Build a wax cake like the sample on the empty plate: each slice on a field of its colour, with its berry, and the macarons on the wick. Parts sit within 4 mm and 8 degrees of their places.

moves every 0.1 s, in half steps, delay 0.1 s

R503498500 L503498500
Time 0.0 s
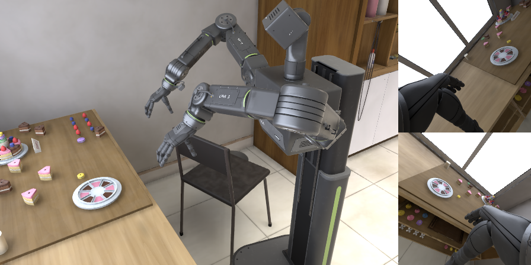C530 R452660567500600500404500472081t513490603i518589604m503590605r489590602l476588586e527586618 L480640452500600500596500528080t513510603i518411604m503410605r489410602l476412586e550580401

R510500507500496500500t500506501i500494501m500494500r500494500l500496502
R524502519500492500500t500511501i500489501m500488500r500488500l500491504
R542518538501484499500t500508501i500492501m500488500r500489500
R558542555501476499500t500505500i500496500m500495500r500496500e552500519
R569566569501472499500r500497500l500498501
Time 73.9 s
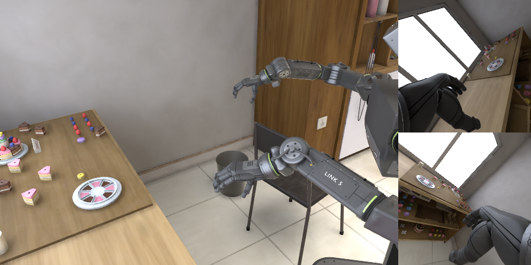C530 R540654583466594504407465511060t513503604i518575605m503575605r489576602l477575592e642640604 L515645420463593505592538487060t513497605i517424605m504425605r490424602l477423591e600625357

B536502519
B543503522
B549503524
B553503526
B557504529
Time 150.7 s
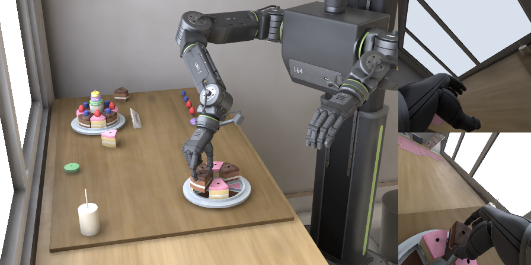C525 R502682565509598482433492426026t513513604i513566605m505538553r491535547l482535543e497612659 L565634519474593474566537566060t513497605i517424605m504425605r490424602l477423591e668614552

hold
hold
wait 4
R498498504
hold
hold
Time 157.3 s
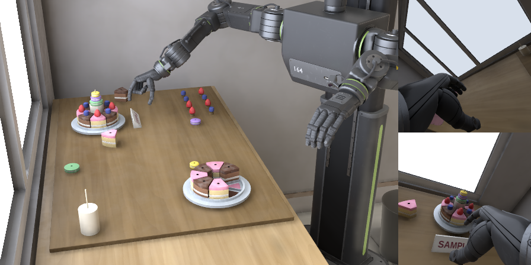C525 R446679699478593469404485524039t512504604i513575605m505536562r492533555l482533550e523621765 L565634519474593474566537566060t513497605i517424605m504425605r490424602l477423591e667614552

R448500624522534498500e511502506
R448500624520534497500
R446500623519534499500
R448500620516532500500
R448502615513530501500
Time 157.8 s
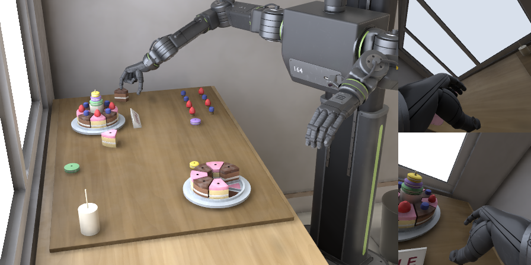C525 R435680727475596488412482545039t512504604i513575605m505536562r492533555l482533550e525621766 L565634520474593474566537566060t513497605i517424605m504425605r490424602l477423591e667614552

R456510601509526500500
R464518583506522501500
R476524555504516500500
R485524531
R495518513502504501500
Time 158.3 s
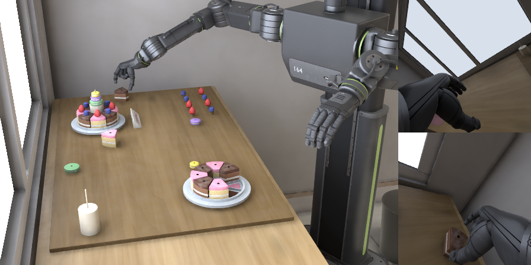C525 R427684744474597496420481556039t512504604i513575605m505536562r492533555l482533550e522620764 L565634520474593474566537566060t513497605i517424605m504425605r490424602l477423591e667614552

hold
hold
hold
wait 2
R504500497
hold
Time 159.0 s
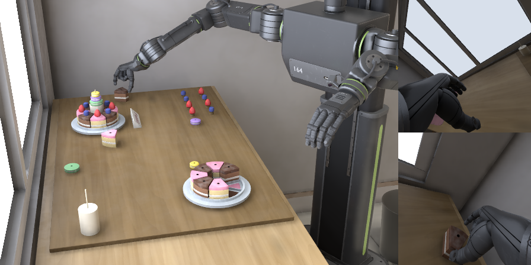C525 R427685744473596497420480557039t512504604i513575605m505536562r492533555l482533550e521620764 L565634520474593474566537566060t513497605i517424605m504425605r490424602l477423591e667614552

R504498497
hold
hold
hold
R500508500500496500500
R500518500500492500500
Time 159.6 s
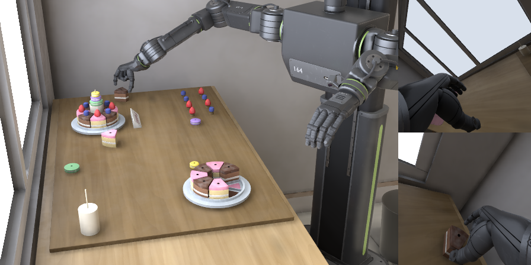C525 R427686744474596497420480557039t512504604i513575605m505536562r492533555l482533550e521620764 L565634520474593474566537566060t513497605i517424605m504425605r490424602l477423591e667614552

R500526500
R500524500t500503500i500498500
R502520501t500509500i500492500e497508496
R502514501t500512500i500488500e495506497
Rt500507500i500492500e498506499
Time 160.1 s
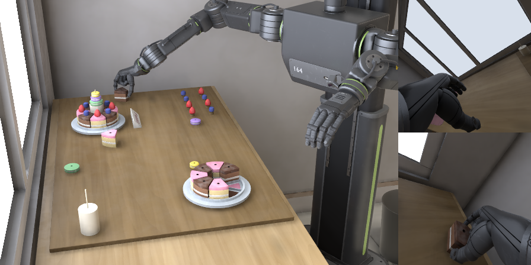C525 R427691744474596496418480554029t512511604i513568606m505536562r492533555l482533550e520621763 L565634520474593474566537566060t513497605i517424605m504425605r490424602l477423591e667614552

Ri500497500
Rt501508499i501492499m500500498r500500498l500500498
Rt501513498i501486498m500500497l501500498
Rr500500497
Rt500516498i501484497m500500497l501501498
Rm500500497r500500498
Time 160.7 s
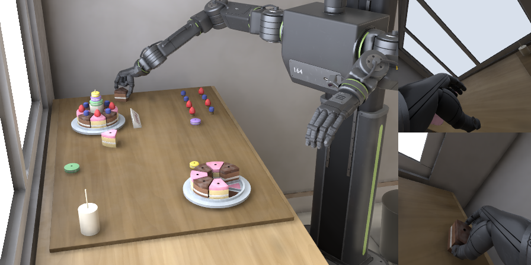C525 R427691744474596496418480554026t513513604i513567605m505536559r492533553l482533548e519621763 L565634520474593474566537566060t513497605i517424605m504425605r490424602l477423591e667614552

Rr500500498l500500498
Rm500500497r500500498l500500498
R503498499
R506484494500496500500m500500498r500500498l500500498
R511470483500490500500
R526462457501478503500m500501498r500501498l500501498
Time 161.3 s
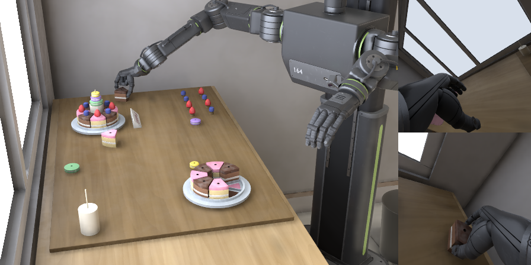C525 R427690743474597496418480553026t512512605i512566605m505537555r492533549l482533544e521621763 L565634520474593474566537566060t513497605i517424605m504425605r490424602l477423591e667615552

R540462431501466503500
R551466412501456503500
R556472403500452500500
R557476401500450500500r500501499l500501500e526498514
R556478398499450502500e521498512
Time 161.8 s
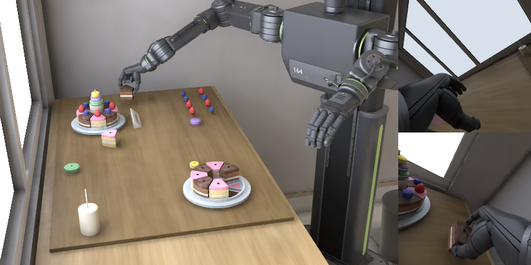C525 R435683729475596491408479532027t512512605i512566605m505537553r492534548l482534543e526620767 L565634520474593474566537566060t513497605i517424605m504425605r490424602l477423591e667614552

R556482398499450502500e514498508
R558486399499450502500e505494503
R558490399500450500500e498498499
R558492399500450500500e489496494
R556494398497450501500
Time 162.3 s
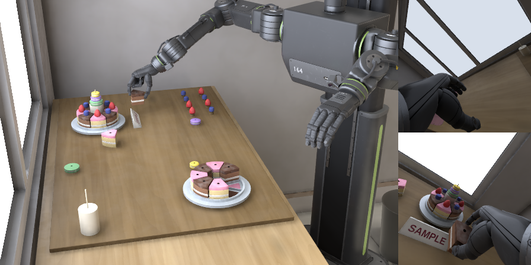C525 R447680707479596482403478497027t512512605i512566605m505537553r492535547l482535543e529620768 L565634519474593474566537566060t513497605i517424605m504425605r490424602l477423591e667614552

R558494399497450501500
R558494399497450501500
R558494399500450500500
R556492398499450502500
R556494398500450500500
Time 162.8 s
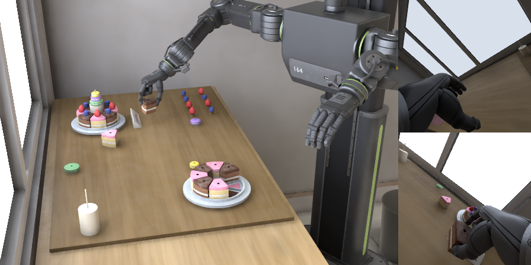C525 R460679683487596475412477459027t512512605i512566605m505537553r492535547l482535543e522618764 L565634519474593474566537566060t513497605i517424605m504425605r490424602l477423591e667614552

R555492400497450501500
R558494399498450499500
R555492400497450501500
R555492400499450502500
R555492400497450501500
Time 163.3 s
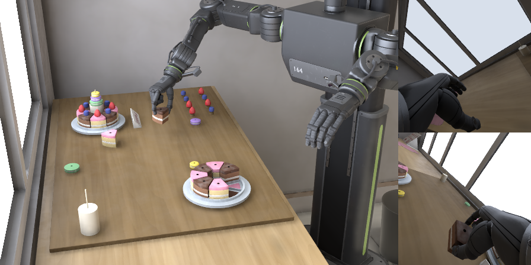C525 R472677661496596471433476430027t512512605i512566605m505537553r492535547l482535543e511618756 L565634519474593474566537566060t513497605i517424605m504425605r490424602l477423591e667614552

R555492400497450501500
R556494398498452499500
R556494398500452500500
R556492398499452502500e439500416
R555492400497450501500e444498410
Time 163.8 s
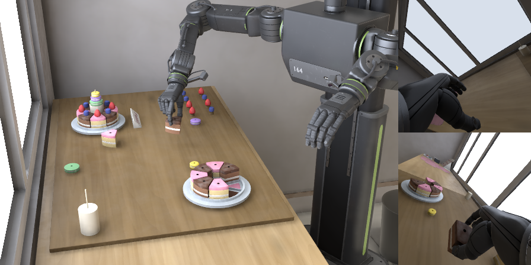C525 R484676639507596472462476410027t512512605i512566605m505537553r492535547l482535543e499620741 L565634519474593474566537566060t513497605i517424605m504425605r490424602l477423591e667614552

R555492400497450501500e446492402
R557492401498450499500
R558492399497452501500
R557492401497452501500
R556492398497452501500
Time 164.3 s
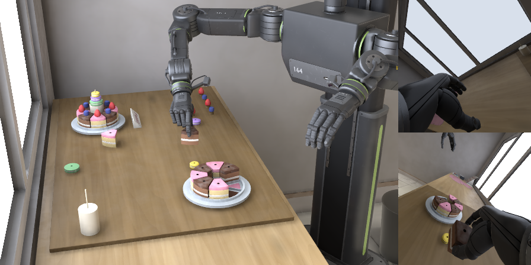C525 R496675617517595475497475403027t512512605i512566605m505537553r492535547l482535543e489620719 L565634519474593474566537566060t513497605i517424605m504425605r490424602l477423591e667614552

R556492398498450499500
R556492398498450499500
R558492399498452499500
R557492401496452500500e509534371
R557494401496452500500e519528365
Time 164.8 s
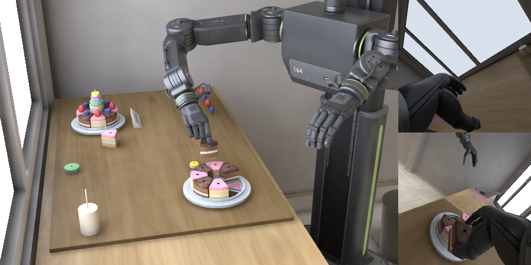C525 R508674594525595482532475409027t512512605i512566605m505537553r492535547l482535543e487627693 L565634519474593474566537566060t513497605i517424605m504425605r490424602l477423591e668614552

R555496400496452498500
R555500400498452499500
R552510405498454499500
R546524416497460501500
R533544443497472501500
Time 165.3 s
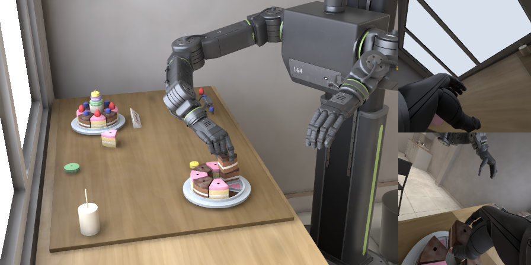C525 R518674575531595491560473425027t512512605i512566605m505537553r492535547l482535543e494632668 L565634519474593474566537566060t513497605i517424605m504425605r490424602l477423591e668614552

R519556469
R507552492499496502500
R500538500
hold
hold
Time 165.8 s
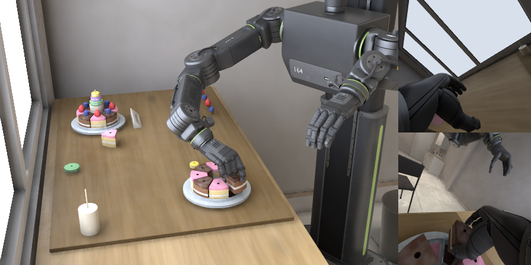C525 R523685567532595494569473433027t512512605i512566605m505537553r492535547l482535543e503638655 L565634519474593474566537566060t513497605i517424605m504425605r490424602l477423591e668614552

R501500503
Re500494496
hold
hold
hold
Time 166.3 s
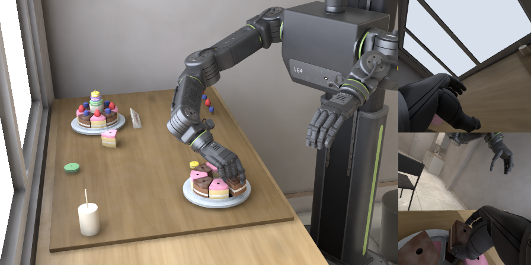C525 R523685567531595494569473433027t512512605i512566605m505537553r492535547l482535543e503638655 L566634519474593474566537566060t513497605i517424605m504425605r490424602l477423591e668614552

hold
R497500505
R493500508503500499500
R488502509
R488502509504500497500
R488502509503500499500
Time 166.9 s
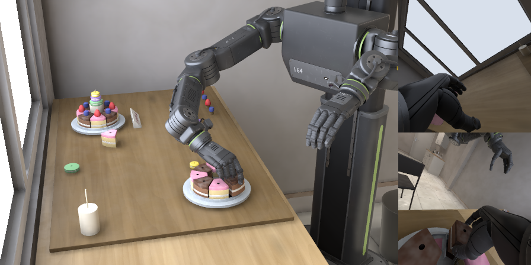C525 R521686568532595495569473432027t512512605i512566605m505537553r492535547l482535543e503638655 L566634519474593474566537566060t513497605i517424605m504425605r490424602l477423591e668614552

R491502509504498500500
R492500510504500505500
R497502505507500508500
R504504502509500512500
R505508498509500509500
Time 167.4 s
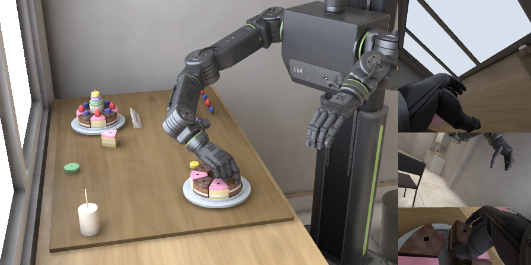C525 R520687569529596499570479432027t512512605i512566605m505537553r492535547l482535543e503637654 L566634519474593474566537566060t513497605i517424605m504425605r490424602l477423591e668614552

R505508498506500506500
hold
hold
hold
hold
hold
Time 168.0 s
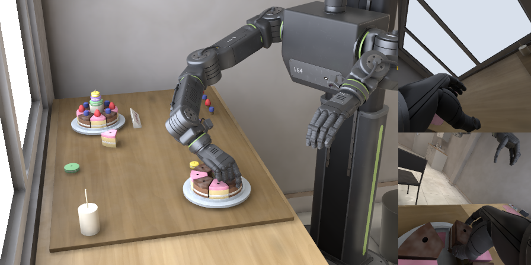C525 R520688568526597502570483431027t512512605i512566605m505537553r492535547l482535543e504636653 L566634519474593474566537566060t513497605i517424605m504425605r490424602l477423591e668614552

R501500507
hold
hold
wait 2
Rt501508499i501492499r500501500
Rt500499500i500499500r500500499
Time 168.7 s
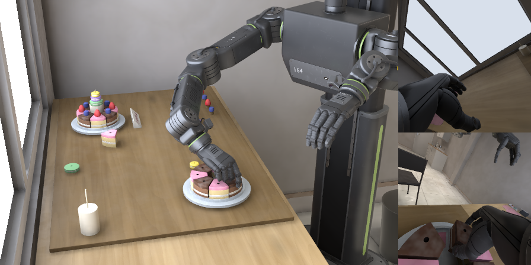C525 R520688569526597502570483431027t512513605i512566605m505537553r492535547l482535543e504636653 L566634519474593474566537566060t513497605i517424605m504425605r490424602l477423591e668614552

Ri500501500r500499500
Rt500498500i500501500r500499500
Rt500498500i500501500
Rt500497500i500502500
Rt500495500i500505500m500499503r500500502l500498502
Rt501496500m500500505r500499505l500499502
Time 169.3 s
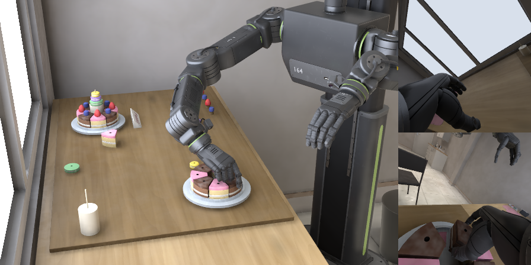C525 R520688569526596502570482431033t511508605i512571605m505537554r492534547l482535543e504636653 L566634519474593474566537566060t513497605i517424605m504425605r490424602l477423591e668614552

Ri501502500m500500505r500499504l501498504
Rm500500505l500500503
R501488503m500500504r499501503l500500502
R501470503m500500504l500500501
R492452511499504502500r500501503l500500501
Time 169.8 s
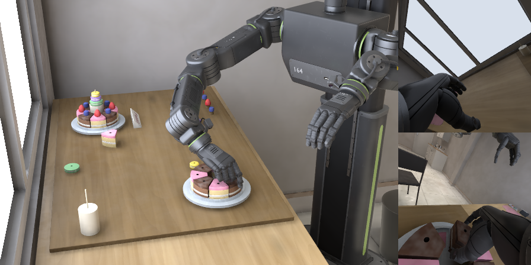C525 R520687569526597502570482431036t512506605i513573605m505537561r491534553l482534547e504636654 L566634519474593474566537566060t513497605i517424605m504425605r490424602l477423591e668614552

R474440527498510504500r500500502l500500501e462460541
R449446552496520507500t500498500i500502500l500500501e444462574
R425462575497530510500e436466604
R407482590496538511500l501500501e440476627
R401494598498542512500e450480625
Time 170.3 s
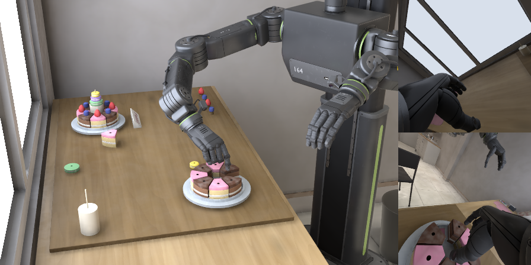C525 R508677579520598496559485421039t512504605i513574605m505537563r491534555l482534549e492628671 L566634519474593474566537566060t513497605i517424605m504425605r490424602l477423591e668614552

R398498599497542514500e461474625
R398500599499542513500
R399500597501542514500l500499501
R399500597501542514500
R399500597501542514500
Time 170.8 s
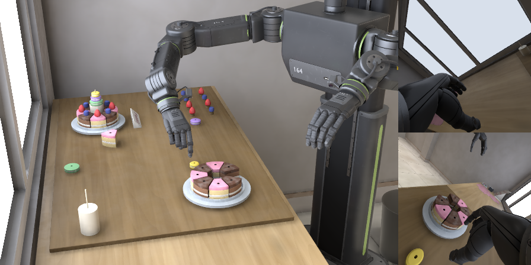C525 R486678600508599491533489406039t512504605i513575605m505537563r491534555l482533550e486623697 L566634519474593474566537566060t513497605i517424605m504425605r490424602l477423591e668614552

R399498597501542514500e502478588
R400500596504542514500e505474578
R400500596506542515500
R398502595506544515500
R398498595506544515500
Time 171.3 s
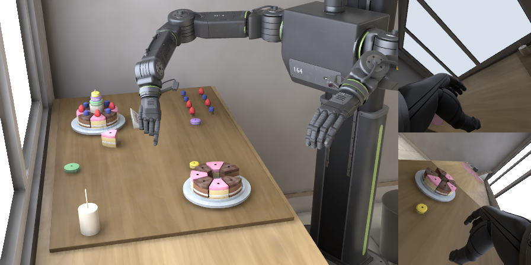C525 R463678620494600493503493400040t512504605i513575605m505537563r491534555l482533550e487619715 L565634519474593474566537566060t513497605i517424605m504425605r490424602l477423591e668614552

R398500595508542514500
R398498595508542514500
R400500591509542512500e509490530
R403502590509542512500e506492522
R413508580510536510500e503494511
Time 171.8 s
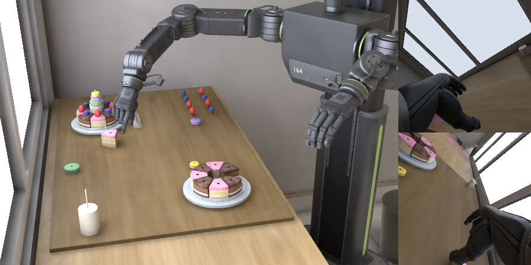C525 R441678640485599502472497404040t512504605i513575605m505537563r491534555l482533550e490617724 L565634519474593474566537566060t513497605i517424605m504425605r490424602l477423591e668614552

R430518565509530509500e501502503
R451524544506520506500
R472526526503512504500
R488520514
R497512505501502503500
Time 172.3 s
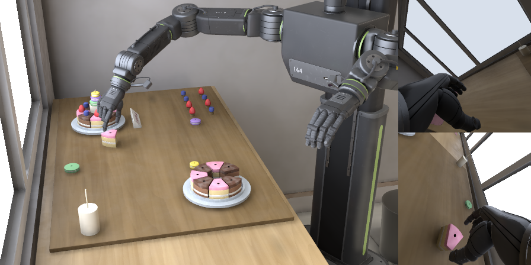C525 R430683650482598508458499409040t512504605i513575605m505537563r491534555l482533550e490618725 L565634519474593474566537566060t513497605i517424605m504425605r490424602l477423591e668614552

hold
hold
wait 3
R503496499
hold
hold
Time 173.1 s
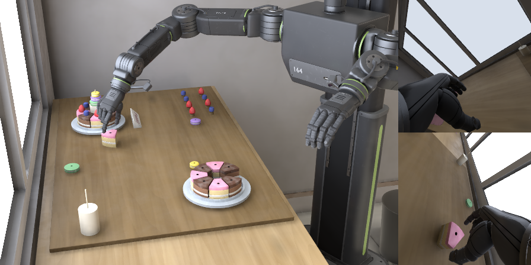C525 R430683650481598508457499410040t512504605i513575605m505537563r491534555l482533550e490619725 L565634519474593474566537566060t513497605i517424605m504425605r490424602l477423591e668614552

hold
R503510499500496500500
R504520497501492498500
R504530497501492498500
R503530499500494500500t500502500i500496500
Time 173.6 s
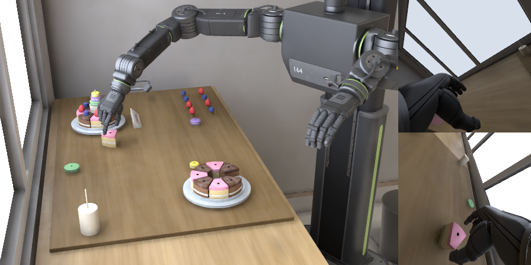C525 R430686649481598508460500408040t512504605i513575605m505537563r491534555l482533550e490620724 L565634519474593474566537566060t513497605i517424605m504425605r490424602l477423591e668614552

R502524501t500508500i500491500
R502516501t500511500i500487500
R502508501t500511500i500494500
Rt500504500i500499500
Ri501495500m500500499
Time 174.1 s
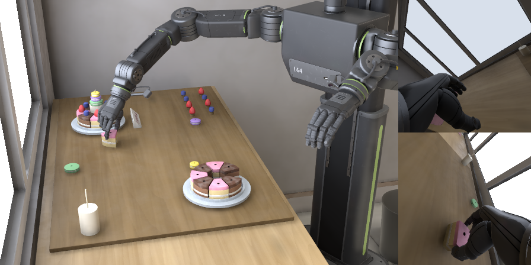C525 R430689650481598508462500408028t512511605i513567605m505537563r491534555l482533550e490621723 L566634519474593474566537566060t513497605i517424605m504425605r490424602l477423591e668614552

Rt501508499i501488499m500500497r500500498l501500498
Rt501512498i501484497
Rm500500497r500500498
Rt502516498i502483497m500500497r500500498l501500498
Ri502485497r500500498
Rm500500497r500500498l500500498
R502498501r500500498l500500498
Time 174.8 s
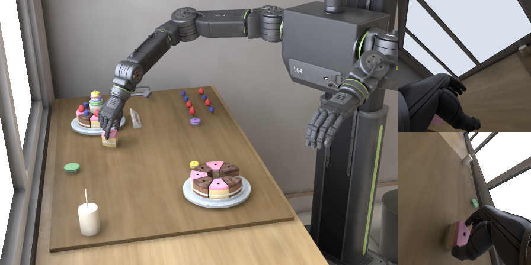C525 R430690649481598508462500408027t512511605i513564605m505537557r492534552l483533547e490621723 L565634519474593474566537566060t513497605i517424605m504425605r490424602l477423591e668614552

R508484498500496500500
R516470491500490500500m500500498r500500498l500500498
R539462474500478500500
R560464458498466499500
R577472447497456501500m500501498r500501498l500501499
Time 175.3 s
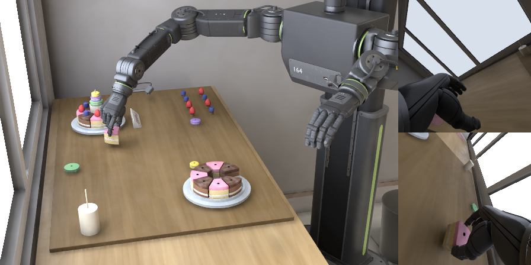C525 R435685646480598506472500404027t513511605i513564605m506537554r492534549l482533544e490620724 L565634520474593474566537566060t513497605i517424605m504425605r490424602l477423591e668614552

R583478440497452501500e495494488
R585482441497450501500
R586484440498450499500
R585484441498450499500
R585484441496450498500
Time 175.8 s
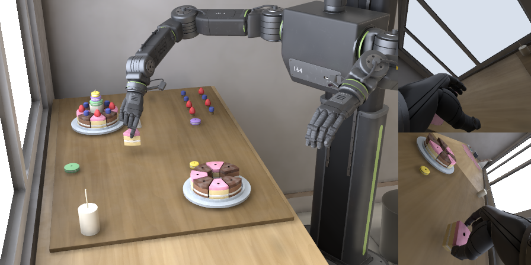C525 R453681633479598497508499400027t513511605i513564605m506538553r492535548l482534543e489619722 L565634519474593474566537566060t513497605i517424605m504425605r490424602l477423591e668614552

R585482441496450498500
R585484441496450498500e491502463
R585484441498450499500e489502453
R583484440498450499500e489502449
R583484440499450497500e491508442
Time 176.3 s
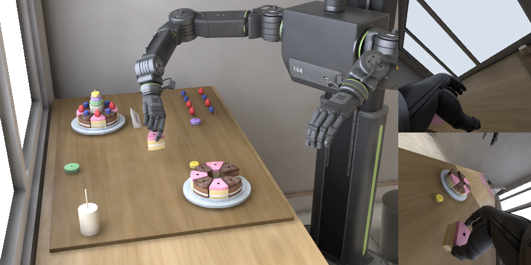C525 R471678619482598488544497410027t513511605i513564605m506538553r492535548l482534543e487620714 L565634519474593474566537566060t513497605i517424605m504425605r490424602l477423591e668614552

R583484440497450496500e492504441
R582484442497450496500e493504437
R582484442496452498500t500516497r500501499l500501499
R582482442498452499500
R583482440498452499500
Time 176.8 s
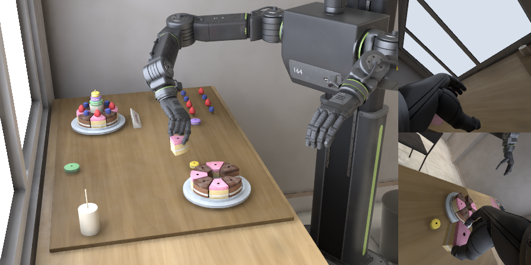C525 R488674606490598482573495432027t513511604i513564605m506538553r492535547l482534543e486621700 L565634519474593474566537566060t513497605i517424605m504425605r490424602l477423591e667614552

R583484440499450497500
R583484440497450496500
R582484442497450496500e515506410
R582484442497450496500e521502404
R582484442499452497500
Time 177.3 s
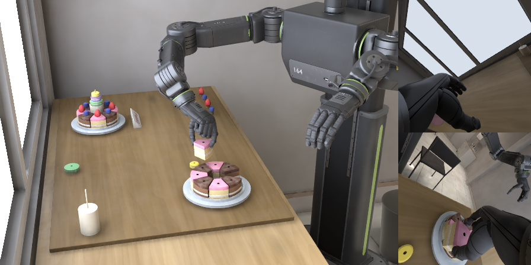C525 R506671593499598479593493464027t512511604i513564605m506538553r492536547l482535542e488623681 L565634519474593474566537566060t513497605i517424605m504425605r490424602l477423591e668614552

R580484441498452499500
R580488441498452499500
R576498444498454499500e549504399
R565516456499462497500e547504410
R548536467498472499500e541506429
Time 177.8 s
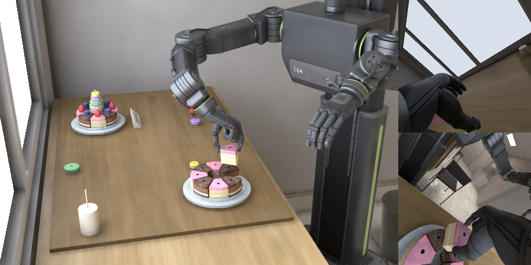C525 R523670580508598480600492498027t512511604i513564605m506538553r492536547l482535542e497623660 L566634519474593474566537566060t513497605i517424605m504425605r490424602l477423591e668614552

R527556483498484499500e529522459
R510566494e520530477
R501558503
R500542504
R500522504
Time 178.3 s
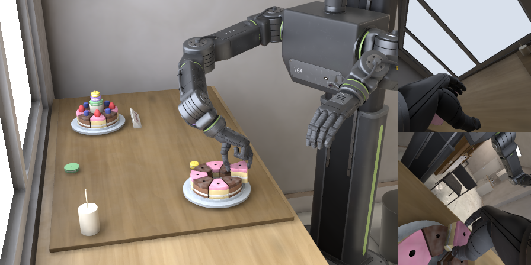C525 R526682577510597480599491505027t512511604i513564605m506538553r492536547l482535542e501628655 L565634519474593474566537566060t513497605i517424605m504425605r490424602l477423591e668614552

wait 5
R500498504
hold
R500498504
R500498504
hold
hold
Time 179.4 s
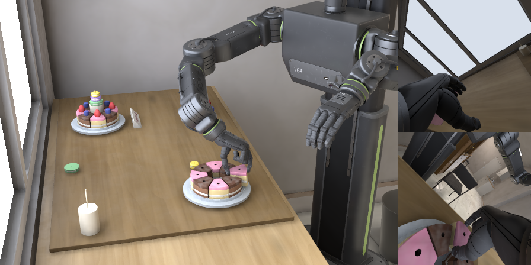C525 R526684578510597480599491505027t512511604i513564605m506538553r492536547l482535542e501629655 L566634519474593474566537566060t513497605i517424605m504425605r490424602l477423591e668614552

R498498504
R494500503
R490502501
R487504502502498501500
R487504502
R487504502
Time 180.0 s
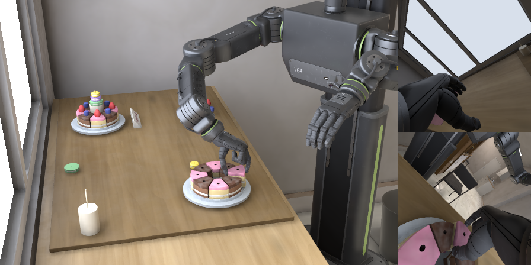C525 R525684578510598480599491505027t512511604i513564605m506538553r492536547l482535542e501630654 L566634519474593474566537566060t513497605i517424605m504425605r490424602l477423591e668614552

R489502503500500504500
R495502502498500508500
R501504503499500515500
R507506504499500515500t502516498i501484497
R507508504
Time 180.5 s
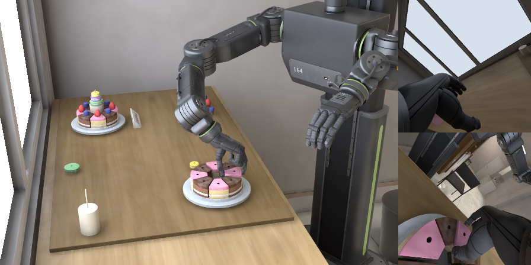C525 R523685577504598480600497506027t512511604i513564605m506538553r492536547l482535542e501628654 L566634519474593474566537566060t513497605i517424605m504425605r490424602l477423591e668614552

R505506503
hold
hold
hold
R500500504t501510499i502490499
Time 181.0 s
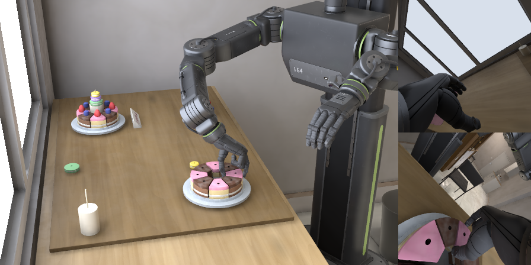C525 R524687577501598480600500506028t513511604i512564605m506538553r492536547l482535542e501629654 L566634519474593474566537566060t513497605i517424605m504425605r490424602l477423591e668614552

Rt500502500i500498500
Rt500499500i500501500
Rt500498500i500501500
R501500503t500498500i500502500
Rt500497500i500502500
Rt500495500i500507500m500499503r500500501l500500501
Rt500497500i500506500m500499506r500499503l500499504
Rm500498506r500497504l500499503
Rm500499506r500499505l501499505
